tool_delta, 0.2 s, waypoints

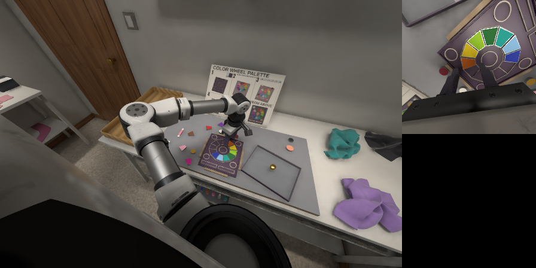R 150 538 434, 0 100 0, -72 0 -70, 47. Base. Camera 1361, 0 75 66, 100 0 0

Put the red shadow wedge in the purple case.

R480499493500500468500
